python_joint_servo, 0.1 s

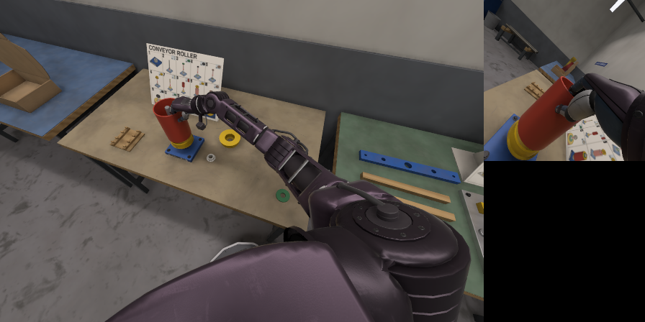R joints 48 15 -40 68 69 -41 -34, 647 30 224, 30 37 -88, 55 69 48, 0, tips 14 32 103, 15 46 104, 4 40 105, -11 41 102, -24 51 92. Torso joints 766. Base. Camera 120 -26 692, 49 -19 -85, -36 -93 0
arm.servo_j([0.843, 0.253, -0.704, 1.183, 1.202, -0.712, -0.592])
arm.gripper.move(0.000)
arm.move_thumb(0.014, 0.032, 0.103)
arm.move_index(0.015, 0.046, 0.104)
arm.move_middle(0.004, 0.040, 0.105)
arm.move_ring(-0.011, 0.041, 0.102)
arm.move_little(-0.024, 0.051, 0.092)
torso.move(0.766)
base.move(0.000, 0.000, 0.000)

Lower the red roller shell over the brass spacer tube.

arm.servo_j([0.813, 0.252, -0.699, 1.187, 1.211, -0.670, -0.631])
arm.move_thumb(0.011, 0.069, 0.079)
arm.move_index(0.017, 0.030, 0.096)
arm.move_middle(0.005, 0.029, 0.097)
arm.move_ring(-0.010, 0.041, 0.101)
arm.move_little(-0.025, 0.048, 0.091)
